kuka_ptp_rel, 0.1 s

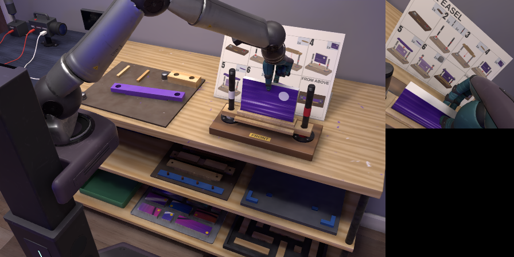R joints 62 46 18 74 21 39 -64, 512 -422 193, -4 0 -100, 100 -4 -4, 11, tips 16 32 124, 23 58 125, 6 58 125, -10 43 56, -22 41 51. Torso joints 757. Base. Camera -499 -653 847, 69 35 -63, 42 -91 -4

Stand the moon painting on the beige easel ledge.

PTP_REL {A1 0.40, A2 0.03, A3 0.36, A4 0.26, A5 0.35, A6 -0.21, A7 -0.41}
GRIP(0.0)
